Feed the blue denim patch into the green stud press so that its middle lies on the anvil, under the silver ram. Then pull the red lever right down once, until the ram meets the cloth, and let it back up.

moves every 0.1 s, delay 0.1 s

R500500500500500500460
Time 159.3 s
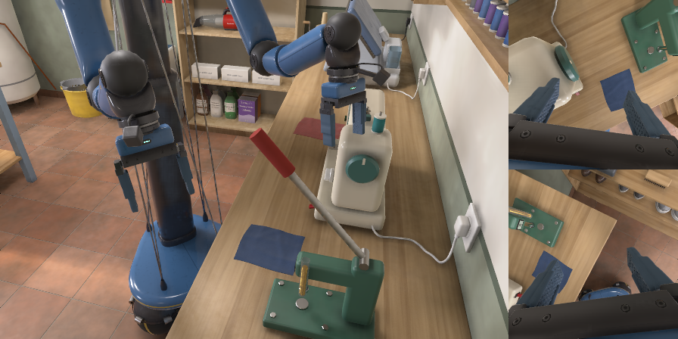C535 R458612387521594472408509463094e412593466 L552610440510597479422494438094e510587515

R501499500496503500460 L503492495499500499500
R503498500490508499460 L507480487497500498500
R505498501487511498500 L510471481495500497500
R506498501485511498460 L512466479494500497500
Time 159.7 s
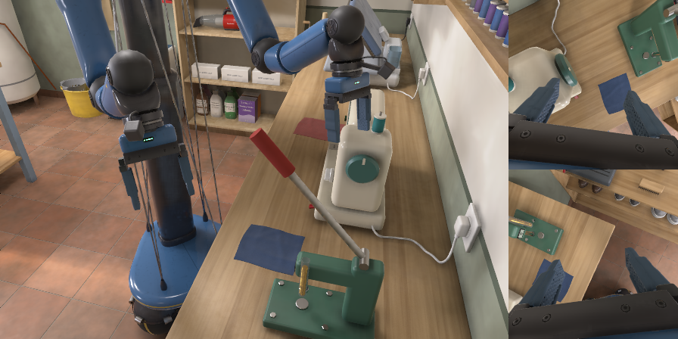C535 R459612387519589459404507472075e412596471 L555603435513596474422494438094e512583511

R506498501485511498463 L513463479494500497500
R506498502484511498500 L513460478493500496500
R507498502484510497500 L513458478493500496500
R507497502484509497500 L512457479493500496500
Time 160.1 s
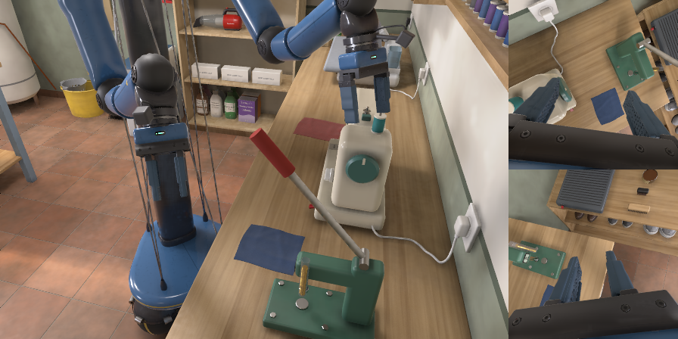C535 R462611387514578439401505485038e411601479 L560588426517593466422492438094e515576506

R507496502483508497500 L511456480493500496500
R508496503482507496500 L510455481493500496500
R509496503481505496500 L509455483493500496500
R509496504480504497500 L509457485494500496500
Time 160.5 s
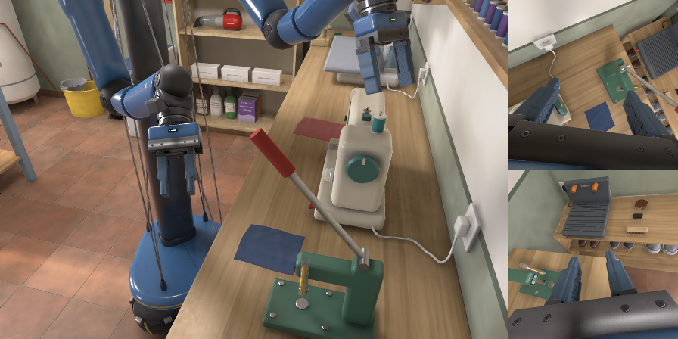C535 R466609388509555417401509495038e409606490 L566566417523587456421490439094e519561499

R510496505480502496500 L508460487494500497500
R511496505480499496500 L506463489494500497500
R512495505479496496500 L504474493496500498500
R514495507479494496500 L501489497
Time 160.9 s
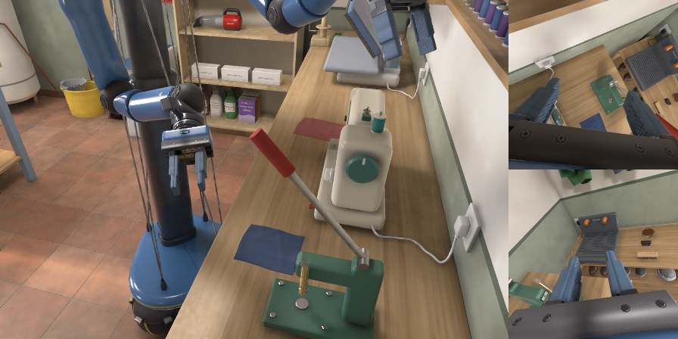C535 R471607390512527404401513491038e405609498 L569551412527582450421489440094e521552495

R517494509479489496500
R521494511478483496500
R524495514480477498500
R525497516486474500500
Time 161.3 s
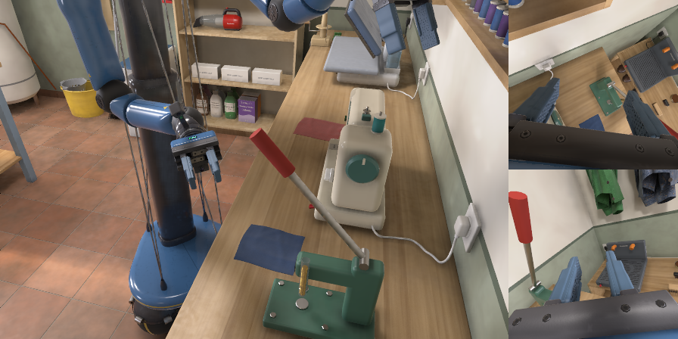C535 R480605395537495407408512463038e399611503 L569550412527582449421489440094e521552495

R524498516491473501500
R523499515495474502500
R521500514497476504500
R521499515498477505500
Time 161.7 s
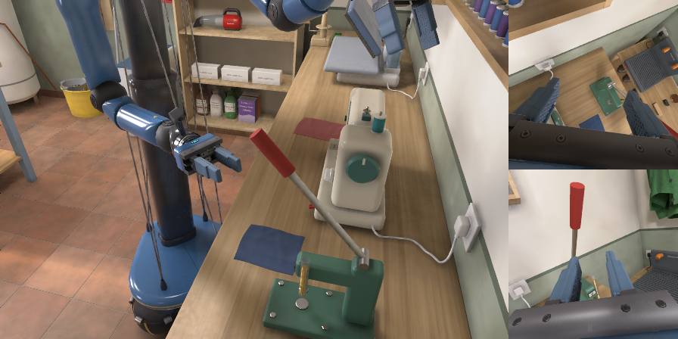C535 R489605401566489426426505433038e396611504 L569550412527582449421489440094e521552495

R522501516501476508500
R522503518503475512500
R522504519506477517500
R521506518508480522500
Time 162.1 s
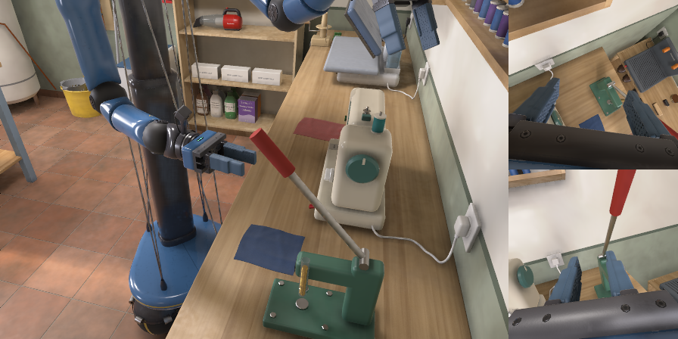C535 R500607410591506458458498409038e398610498 L569550412527582449421489440094e521552495

R518507515509486525500
R515508513510492526500
R512507511510497524500
R509505509509501521500
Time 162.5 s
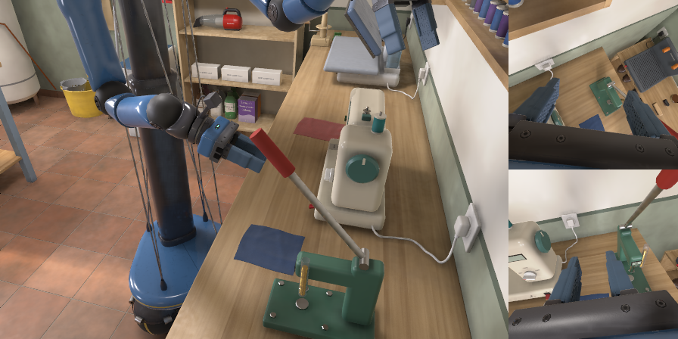C535 R506610415588540474472498404038e404607491 L569550412527582449421489440094e521552495

R506503506506503515500
R502501503503502507500
hold
R499500500
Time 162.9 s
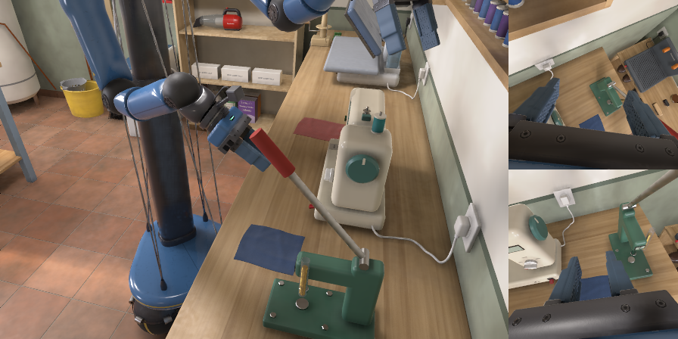C535 R509611417578558475469500405038e411604487 L569550412527582449421489440094e521552495

hold
hold
hold
R500502500 L500502501
R500506501e500506500 L500506501e500507500
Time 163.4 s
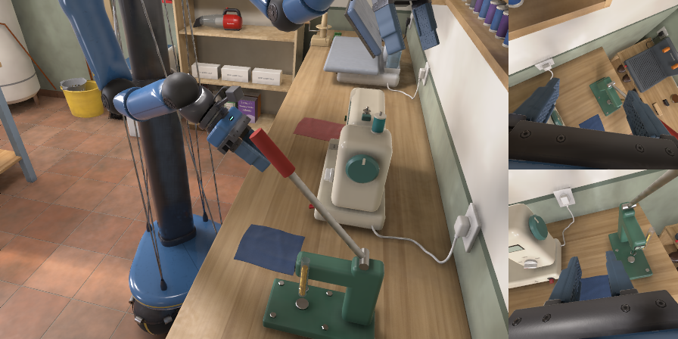C535 R508611417578557475470500405038e411604487 L569550412527582449421489440094e521552496

R500511501e500512500 L500510500e500512500
R500514500e500516500 L500514500e500515499
R500517499e500518500 L500518500e500518500
R500522500e499520501 L500522500e499522501
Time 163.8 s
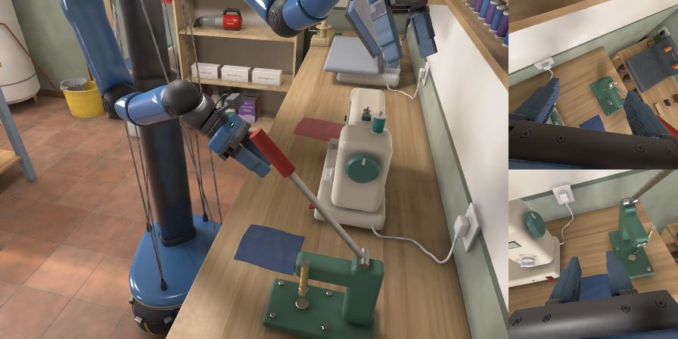C535 R508617417578557475470500405038e411611487 L569556412527582449421489440094e521559496

R500524500e499521501 L500524500e499523501
R500523501e499521501 L500522500e499522500
R499521501e499521501 L500521500e499521500
R499520500e500520500 L499520501e500521500
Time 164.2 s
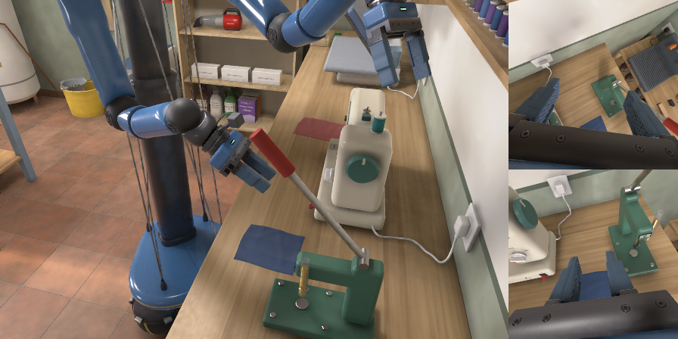C535 R509627417578557475470500405038e411620487 L569567412527582449421489440094e521569496

R500518500e500520499 L499518501e500520500
R500518500e500520500 L500518500e500519500
R500520500e500520500 L500520500e500520500
R500520500e500520500 L500519500e500520500
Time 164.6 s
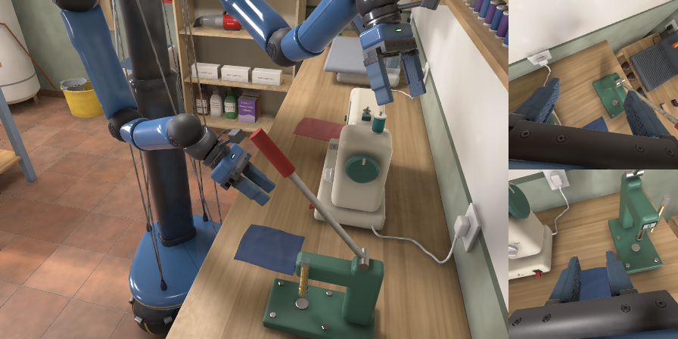C535 R508636417578557475470500405038e411629487 L569576412527582449421489440094e521578496

R500520501e500520500 L500519500e500520500
R500519501e500520500 L500519500e500520500
R500520500e500520500 L500521501e500521500
R500519500e500520500 L500519501e500520500
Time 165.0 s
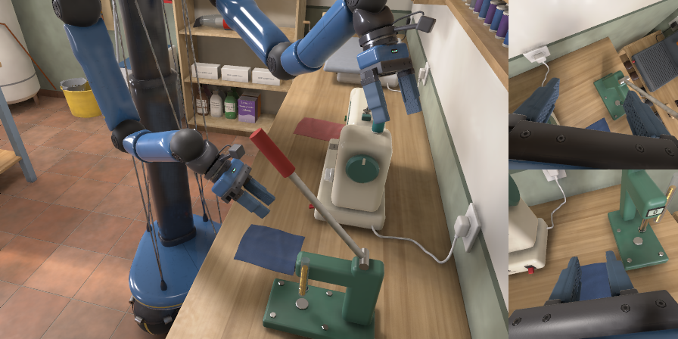C535 R509645417578557475470500405038e411638487 L569585412527582449421489440094e521587496

R499520500e500520500 L500520500e500521500
R499519500e500520500 L499519500e500520500
R500520500e500520500 L499519500e499520500
R500520500e500520500 L500519500e500520500
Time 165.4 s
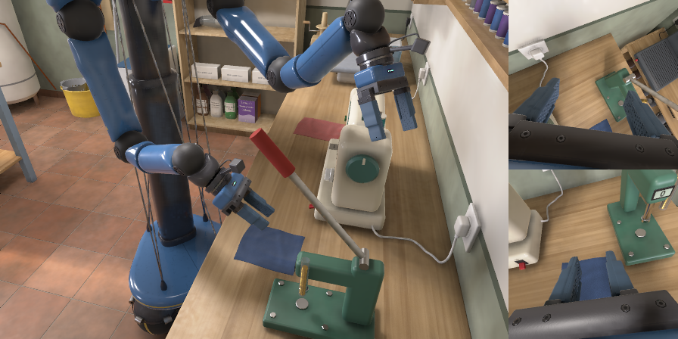C535 R508653417578557475470500405038e411645487 L569593412527582449421489440094e521594496

R500520501e500520500 L500520500e500521500
R500519501e500520500 L500520501e500521500
R500518500e500520500 L500518501e500520500
R500518500e500520500 L500518500e500519500
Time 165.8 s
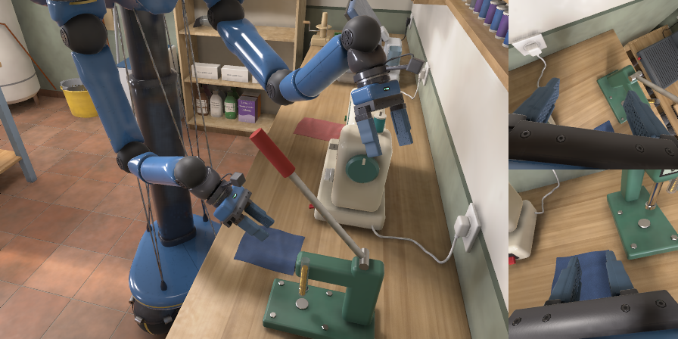C535 R509663417578557475470500405038e411656487 L569603412527582449421489440094e521605496

R500520500e500520500 L500520500e500520500
R500520500e500520500 L499520500e500521500
R499520500e500520500 L500520500e500521500
R499518500e500520500 L500518500e500519500
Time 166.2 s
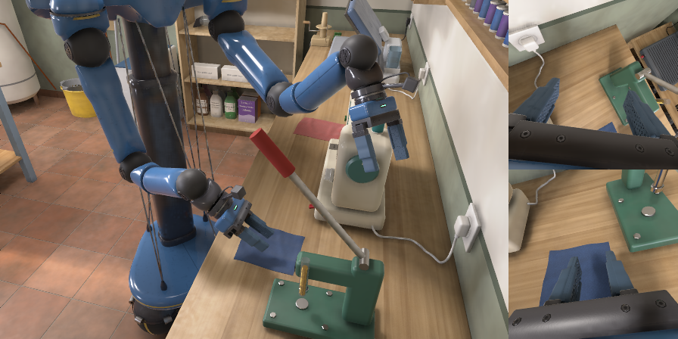C535 R509672417578557475470500405038e411665487 L569612412527582449421489440094e521614496

R500515501e501520499 L500514501e500517499
R500510501e501515499 L499510501e500513499
R500505500e501508499 L500506500e500507499
L500502500
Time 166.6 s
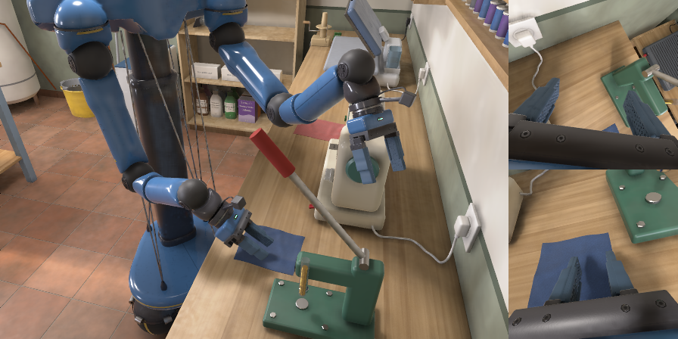C535 R508678417578557475470500405038e411671487 L569617412527582449421489440094e521619495

hold
hold
hold
R500508500
R500514499
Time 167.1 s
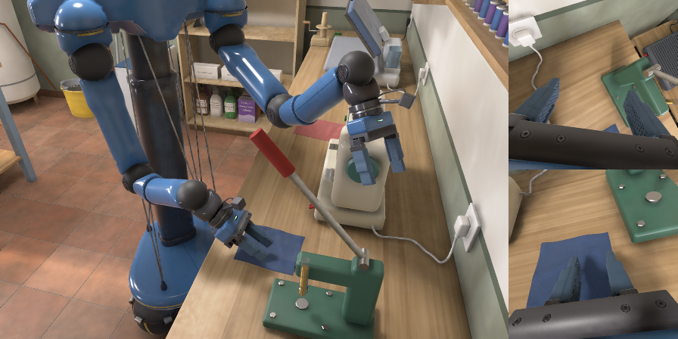C535 R509678417578557475470500405038e411672487 L569618412527582449421489440094e521619495

R500512500
R499508500
hold
hold
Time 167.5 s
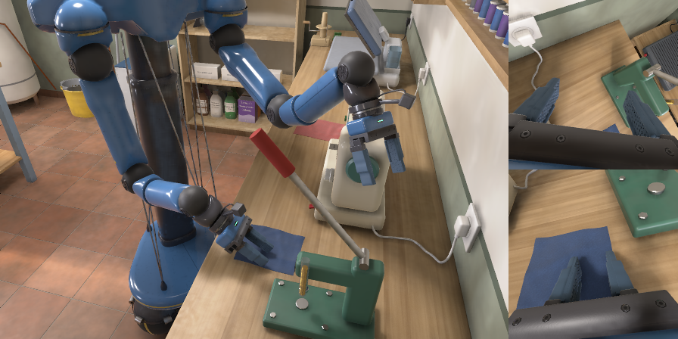C535 R508682417578557475470500405037e410672488 L569618412527582449421489440094e521619495

hold
hold
R500504502500500501490
R501504503500500501490
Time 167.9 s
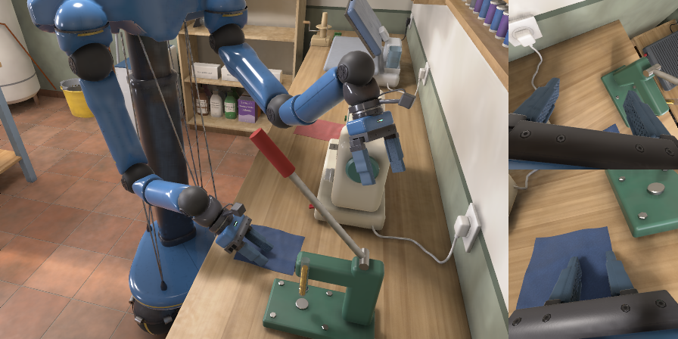C535 R508682417578557475470499405038e410672488 L569618412527582449421489440094e521619495

R501504503501500501490
R501504503
R501504503501500501490
R501504504501500501490
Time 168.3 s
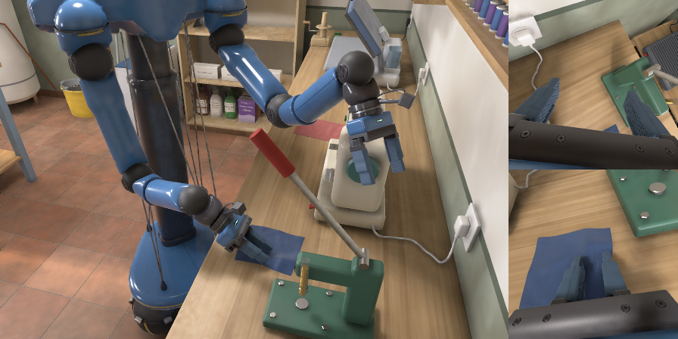C535 R509682418578557474469499405028e410672489 L569618412527582449421489440094e521619495

R501504504501499501490
R501504504
R501504503501500501491
R501504503501500500491
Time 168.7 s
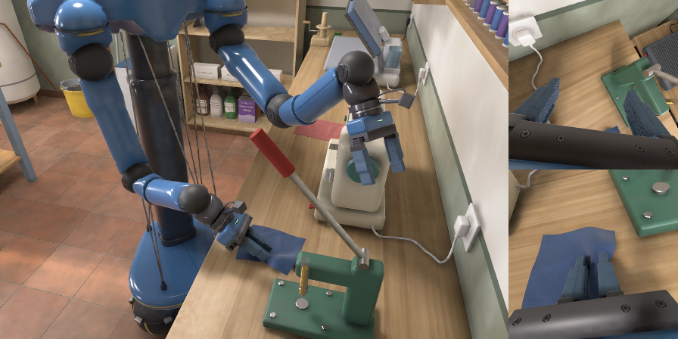C535 R509682419578557475470499405009e410672489 L569618412527582449421489440094e521619495

R501504503501500500495
hold
hold
hold
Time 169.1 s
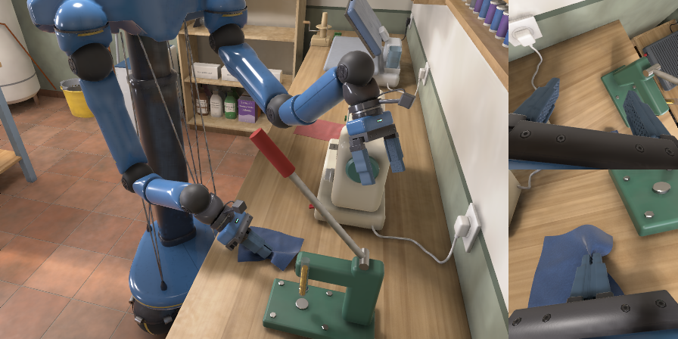C535 R509682419579556474469500405002e410673489 L569618412527582449421489440094e521619495

R502495501
R504485501
R508473498500501500500
R512468494
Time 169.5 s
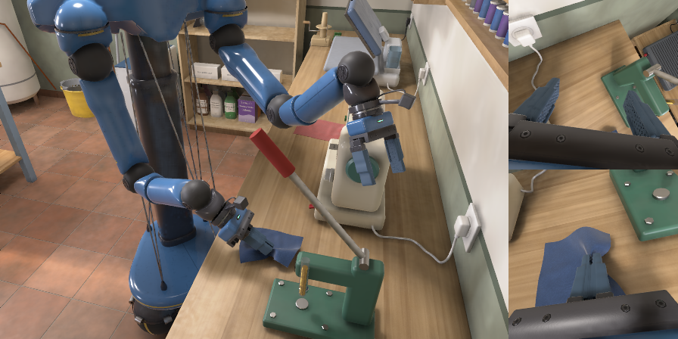C535 R511676419578557474469500405002e412671487 L569618412527582449421489440094e521619495

R520472485499502497500
R526479476498502495500
R523487470498502495500
R515493467499501496500
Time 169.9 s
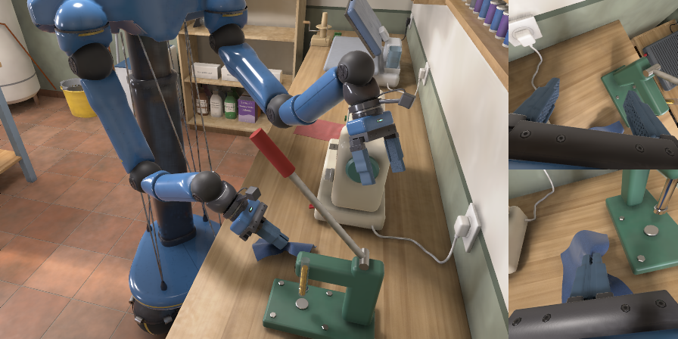C535 R521667410581552471466500406002e421664480 L569618412527582449421489440094e521619495

R505498466499501498500
R498500468
R496501476
R497500484
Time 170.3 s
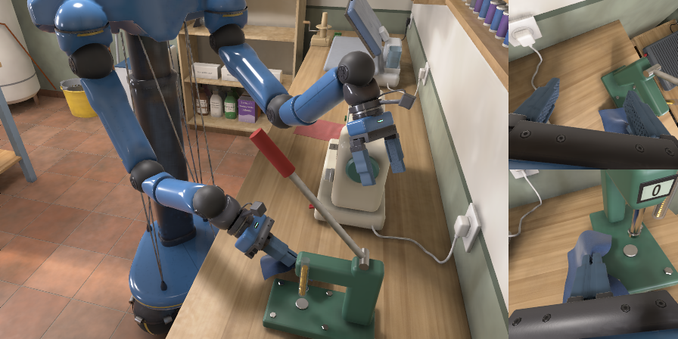C535 R522666396581550470466500406002e423659472 L569618412527582449421489440094e521619495

R498500492
hold
hold
R500500501
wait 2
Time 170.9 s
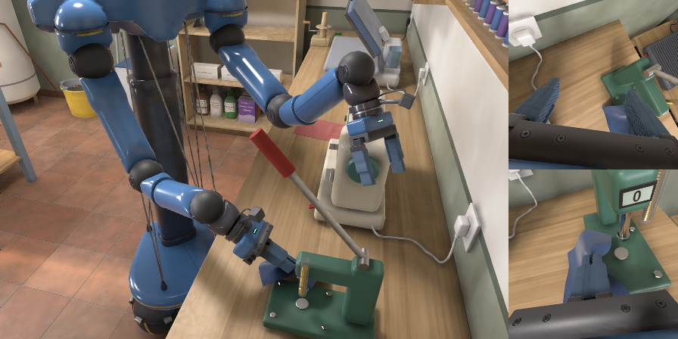C535 R522667394581550470465500406002e423658470 L569618412527582449421489440094e521619495

R498500493
R496501485
R494501479
R494500475
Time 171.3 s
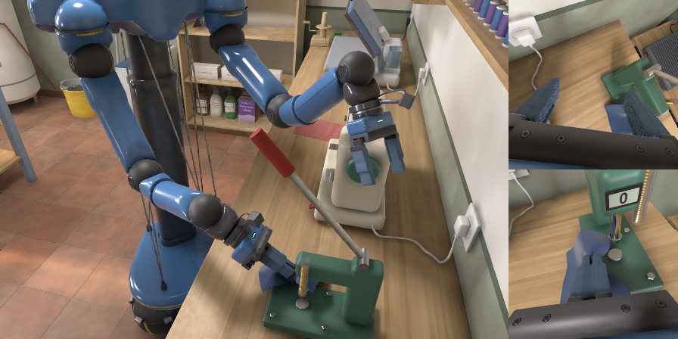C535 R520667389581550470466500406002e424655467 L569618412527582449421489440094e521619495

R494501472
R494502472
R495502473
R498503475
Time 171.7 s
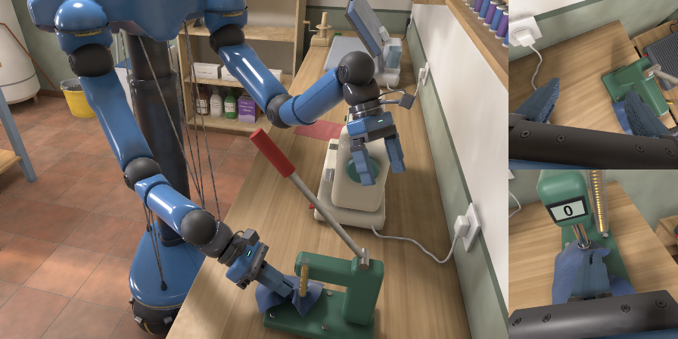C535 R518668376581550470466500406002e425647459 L569618412527582449421489440094e521619495

R503506480
R508509486
R512510493
R514510498
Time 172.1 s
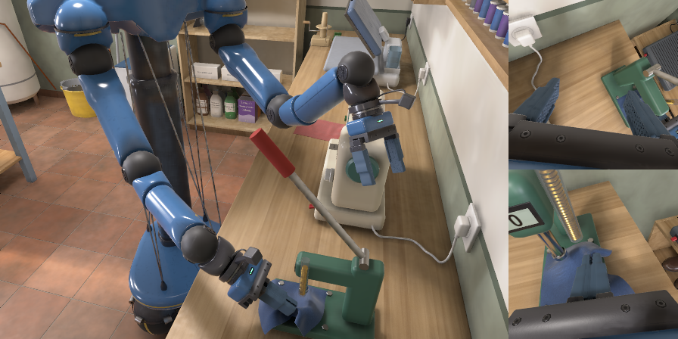C535 R521672369581550470466500406002e428638453 L569618412527582449421489440094e521619495

R512508500
R509505500500500500523
R504503500
hold
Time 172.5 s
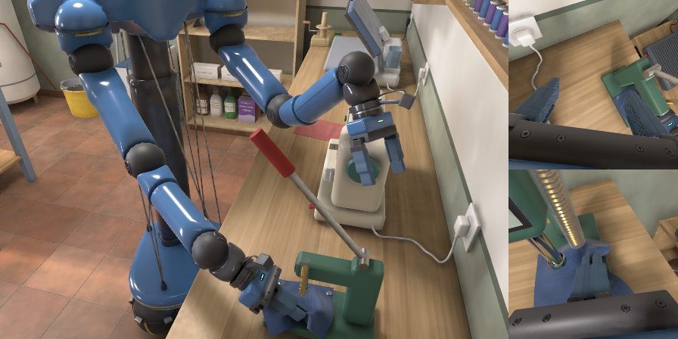C535 R525675369581550470466500406002e431632451 L569618412527582449421489440094e521619495

hold
hold
hold
hold
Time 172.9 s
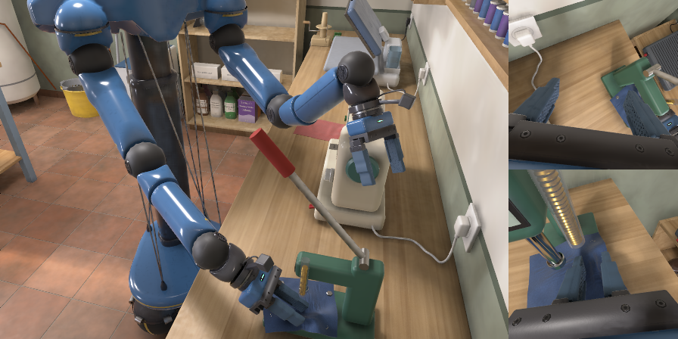C535 R525675369581550470466500406025e431632451 L569618412527582449421489440094e521619495

hold
R493495500
R486489500
R481486503
R479484507
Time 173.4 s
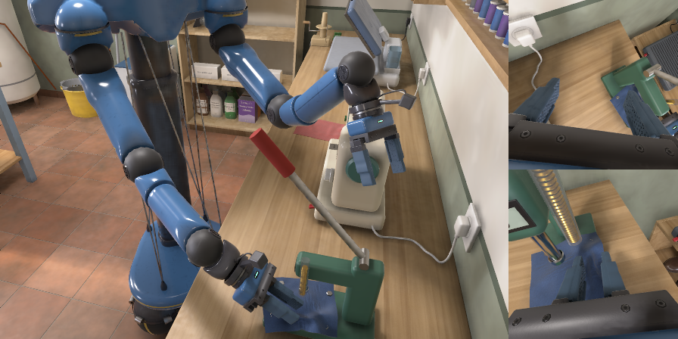C535 R520671370581550470466500406025e427639453 L569618412527582449421489440094e521619495

R475479512
R472473516500500500537
R474467517
R477461517
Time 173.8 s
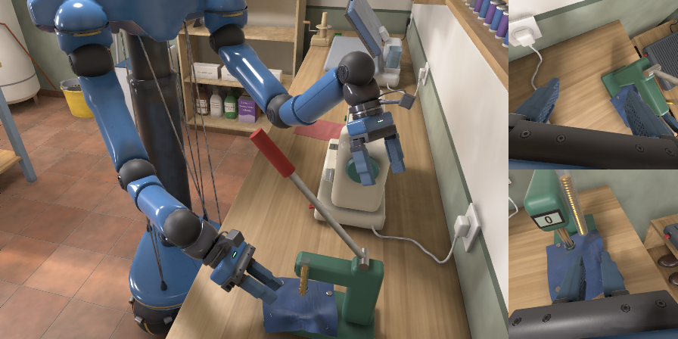C535 R508660376581550470465500406025e420651459 L569618412527582449421489440094e521619495

R480456516
R483454514
R486451513
R488449512500499501500
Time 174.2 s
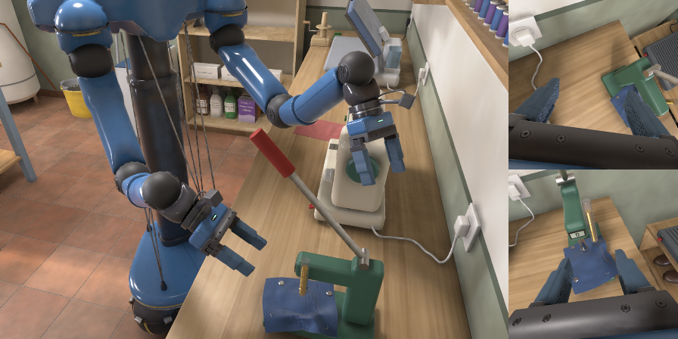C535 R501642381581550470465500406062e418652459 L569618412527582449421489440094e521619495

R491448510501498502500
R493448508501497502500
R496448505501497503500
R499448504502497504500
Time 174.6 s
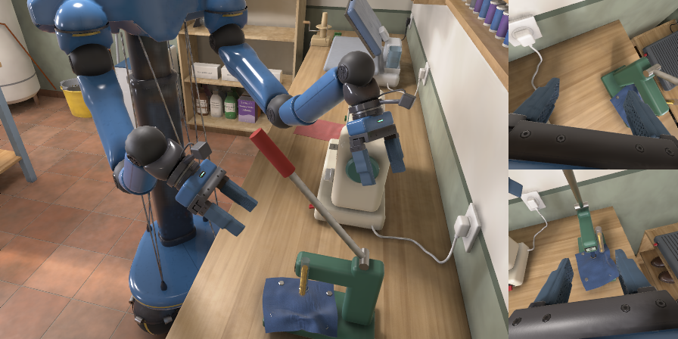C535 R497617386580554473468500405062e421641451 L569618412527582449421489440094e521619495

R500448503502497505500
R502450503501497505500
R509455501501497504500
R516463498501498503500
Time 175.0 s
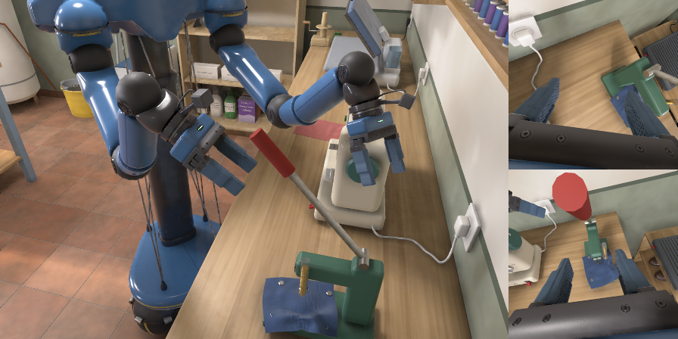C535 R498595386577560478472500404062e427622443 L569618412527582449421489440094e521619495

R521474495501499502500
R525483493
R523490493
R517495495
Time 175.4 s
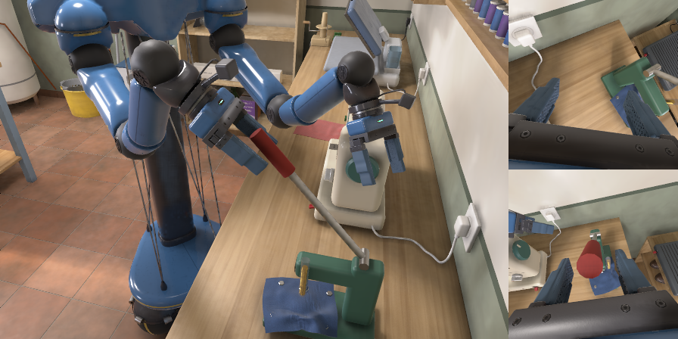C535 R508587384576562479474500404062e433608442 L569618412527582449421489440094e521619495

R508498498
R502499500
R499500500500500500500
R499500500500500500460
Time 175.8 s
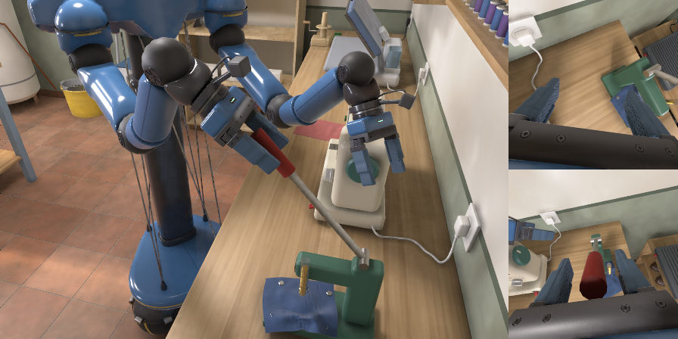C535 R511586383576562479474500404062e434607442 L569618412527582449421489440094e521619495

R500499500500500500460
R500499500500500500460
hold
hold
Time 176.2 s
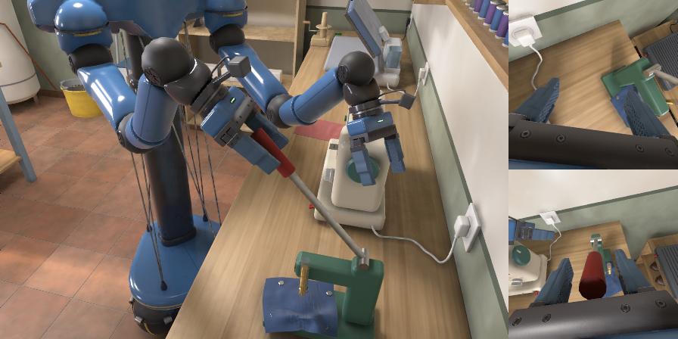C535 R511586383576562479474500404053e434607442 L569618412527582449421489440094e521619495

R500500501500500500460
R500500501500500500461
R500500501
hold
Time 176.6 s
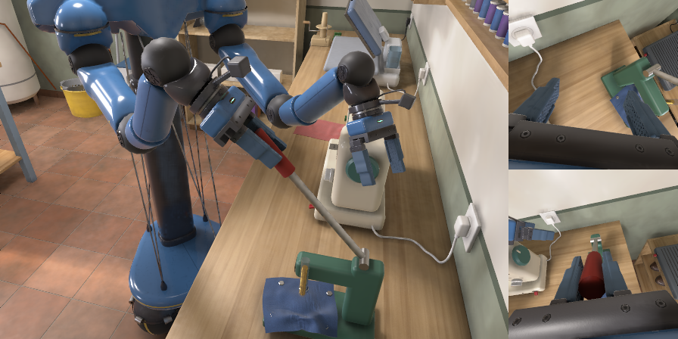C535 R511586383576561479473500404028e434607442 L569618412527582449421489440094e521619495

hold
R494506502499500496500
R487513504497500492500
R481521506496500488500
R478526507496499485500
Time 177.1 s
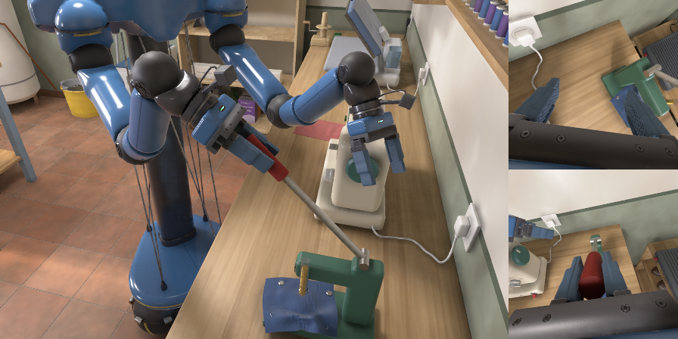C535 R507590384581554477473500404028e431615442 L569618412527582449421489440094e521619495

R477531508496499484500
R478534507495500483500
R480536507495500482500
R483537506495500483500
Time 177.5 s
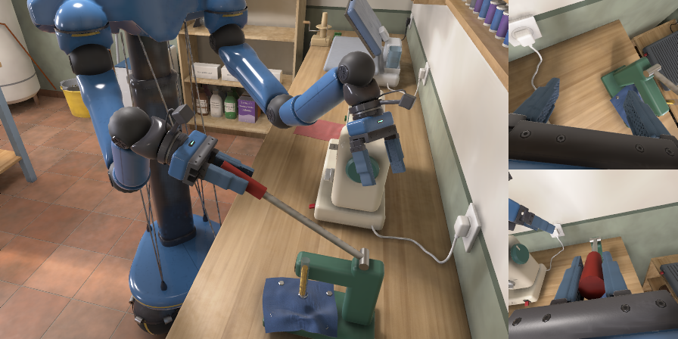C535 R496604387592530475473500404028e419641449 L569618412527582450421489440094e521619495

R486536505496499484500
R489535505496499484500
R492531504496500486500
R495525503497500489500
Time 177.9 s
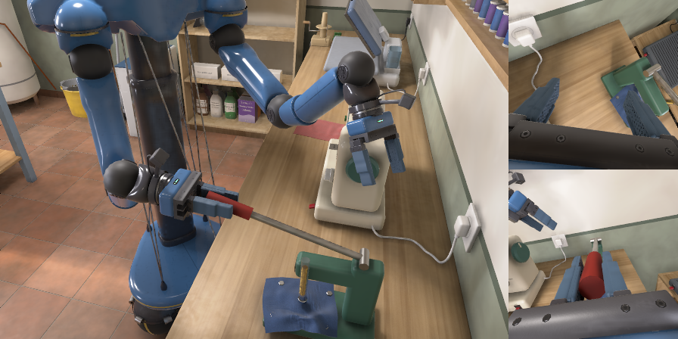C535 R490619389596506474474500403028e408659463 L569618412527582449421489440094e521619495

R497518502498500492500
R498514501499500495500
R498511501499500496500
R499509501
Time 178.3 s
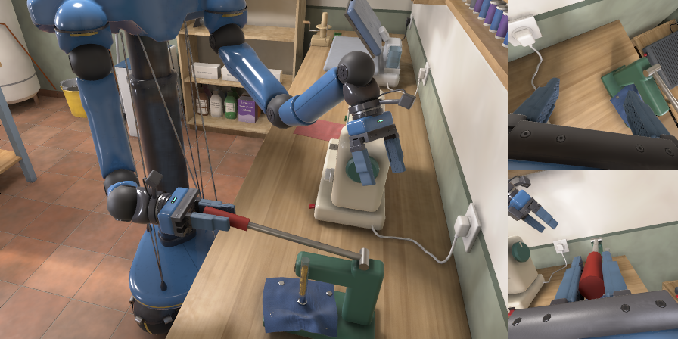C535 R489626389596494474474500403028e404665470 L569618412527582449421489440094e521619495

R499505501500501499500
R499505501500501499500
hold
hold
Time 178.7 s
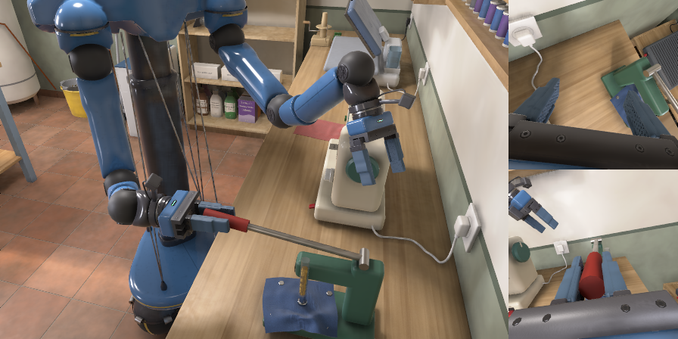C535 R489626389596493474474500403028e404666470 L569618412527582449421489440094e521619495

R502493500501501504500
R504481500503501510500
R508470499504500514500
R511464498504500516500
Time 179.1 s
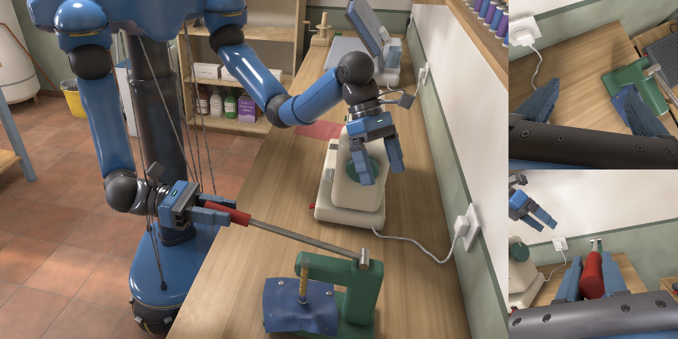C535 R490618389596507474474500403028e407660464 L568618412527582449421489440094e521619495

R514462497505500517500
R517463496505500517500
R519465495505500517500
R522467494505500518500
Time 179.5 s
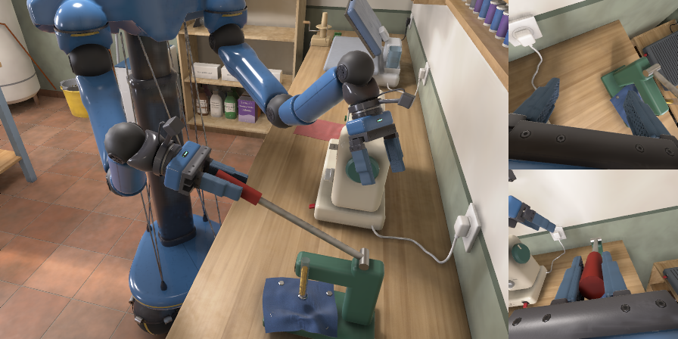C535 R496604387592530475474500403028e416647452 L569618412527582449421489440094e521619495

R523470494505500517500
R523474494504501515500
R520479495503501512500
R517485496502500510500
